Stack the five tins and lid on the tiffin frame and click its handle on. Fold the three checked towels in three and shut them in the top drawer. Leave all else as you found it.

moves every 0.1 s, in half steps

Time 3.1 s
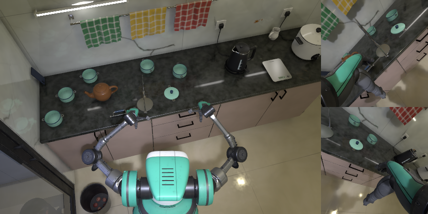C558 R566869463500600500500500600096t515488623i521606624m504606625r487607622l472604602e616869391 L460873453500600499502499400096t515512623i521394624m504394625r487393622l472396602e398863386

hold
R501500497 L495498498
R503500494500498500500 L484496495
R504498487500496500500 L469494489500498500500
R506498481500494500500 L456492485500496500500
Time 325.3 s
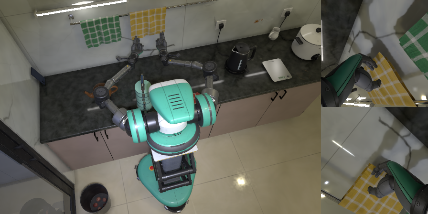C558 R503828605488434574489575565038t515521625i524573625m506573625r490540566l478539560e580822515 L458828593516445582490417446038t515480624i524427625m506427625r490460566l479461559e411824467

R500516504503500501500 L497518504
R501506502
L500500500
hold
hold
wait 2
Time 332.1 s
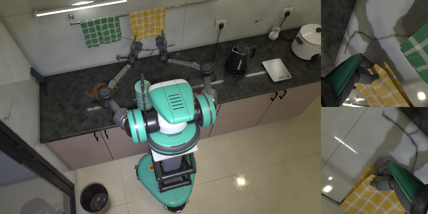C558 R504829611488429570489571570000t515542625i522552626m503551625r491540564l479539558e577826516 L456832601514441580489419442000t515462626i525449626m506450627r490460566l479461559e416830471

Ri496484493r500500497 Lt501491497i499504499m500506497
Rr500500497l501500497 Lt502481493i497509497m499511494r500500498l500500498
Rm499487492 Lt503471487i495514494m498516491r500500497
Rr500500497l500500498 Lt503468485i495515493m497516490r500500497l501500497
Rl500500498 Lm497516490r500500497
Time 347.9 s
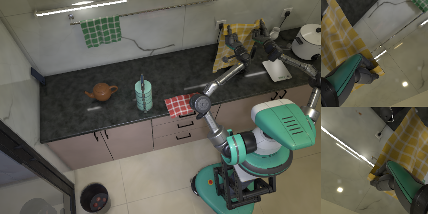C558 R642748541479443579485582555000t515542625i521552626m505550625r490543556l478542551e726787468 L595748528480443580514418445000t514459625i521450626m506452626r490457556l478458551e552778425

R495560512492500497500 L497560511492500497500
R497562511492500497500 L497562511492498497500
R497562511490500498500 L497560511492500497500e493510504
R496560509490500498500 L497560511490500498500
R496560509491500496500 L496558509490500498500
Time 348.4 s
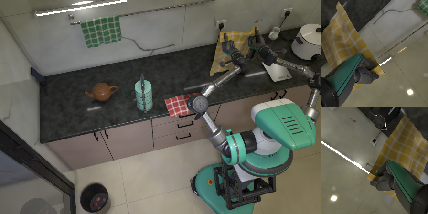C558 R641765544478450584487587548000t515542625i521552626m505550625r490543556l478542551e727792471 L594765531479450584512413452000t514460625i521450626m506452626r490457556l478458551e549782427

R497560511491502496500e505514504 L495562512490500498500
R497562511490502498500e502510504 L495560512492500497500
R495560512490500498500 L497560511492500497500
R497560511490500498500 L497560511490500498500
R497562511492500497500 L497560511490500498500
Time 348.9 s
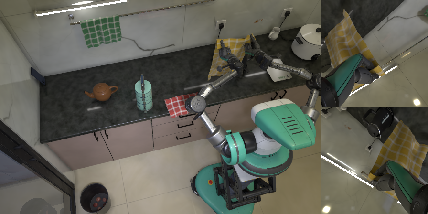C558 R640782547478458588490591541000t515542625i521552626m505550625r490543556l478542551e728796472 L592782535478457588511410459000t514460625i521450626m506452626r490457556l478458551e547787429

R496560509492500497500 L497562511491500496500
R496560509490500498500 L497562511491500496500
R496560509489500497500 L497560511490500498500
R497562508489500497500 L497560508488500499500e499512507
R498562505487500498500 L500560504487500498500e499512507
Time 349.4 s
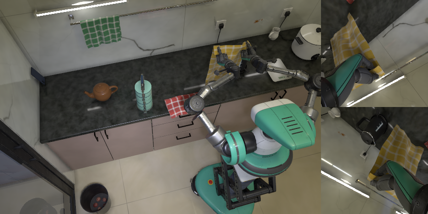C558 R639799550477467591492594532000t515542625i521552626m505550625r490543556l478542551e728801474 L591799537477466591509406467000t514460625i521450626m506452626r490457556l478458551e546792432

R499560503487500498500 L499560503487500496500e500514509
R499560503487500496500 L499562503487500496500
R501562502487500496500 L499562503487500496500
R501560497487500496500 L501560497487500496500
R504552482487500498500 L504552482487500498500
